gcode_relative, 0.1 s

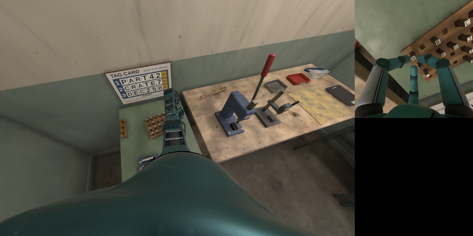R 544 80 71, -4 12 -99, 51 85 9, 20, tips 0 -18 152, 16 9 153, -16 9 153. Base. Camera 99 9 823, 53 7 -84, 12 -99 0

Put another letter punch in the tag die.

G91 G1 X0.6 Y0.0 Z-3.1 A0.0 B0.0 C0.0 S19.6
